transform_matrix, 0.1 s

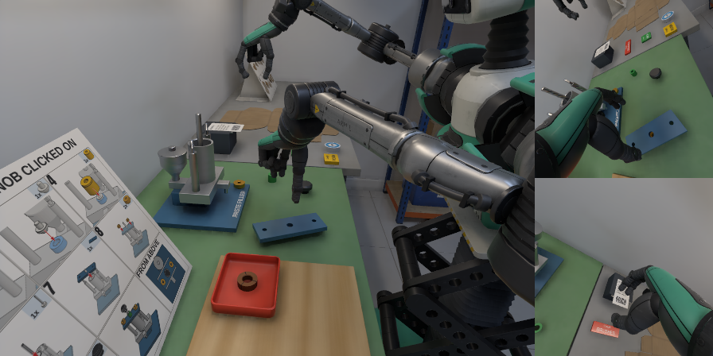R 590 -213 271, 0 0 -100, 100 -5 0, 42, tips 15 18 124, 24 75 125, 6 76 125, -10 40 66, -22 39 59. L 439 124 122, 3 -2 -100, -51 86 -3, 85, tips 15 3 124, 23 -97 125, 6 -97 125, -10 -40 66, -21 -39 60. Base. Camera 358 685 422, 19 -87 -46, -98 -22 2
right matrix: 0.052 0.999 0.003 0.590 0.999 -0.052 -0.003 -0.213 -0.003 0.003 -1.000 0.271; gripper: 0.042; thumb: 0.015 0.018 0.124; index: 0.024 0.075 0.125; middle: 0.006 0.076 0.125; ring: -0.010 0.040 0.066; little: -0.022 0.039 0.059
left matrix: -0.862 -0.506 0.027 0.439 -0.507 0.862 -0.020 0.124 -0.013 -0.031 -0.999 0.122; gripper: 0.085; thumb: 0.015 0.003 0.124; index: 0.023 -0.097 0.125; middle: 0.006 -0.097 0.125; ring: -0.010 -0.040 0.066; little: -0.021 -0.039 0.060
base: 0.000 0.000 0.000

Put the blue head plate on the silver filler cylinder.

right matrix: 0.052 0.999 0.001 0.590 0.999 -0.052 -0.005 -0.213 -0.005 0.002 -1.000 0.271; index: 0.024 0.076 0.125; ring: -0.010 0.041 0.066; little: -0.021 0.039 0.059
left matrix: -0.860 -0.509 0.024 0.428 -0.509 0.860 -0.020 0.128 -0.011 -0.030 -0.999 0.075; gripper: 0.086; thumb: 0.015 0.004 0.124; index: 0.023 -0.098 0.125
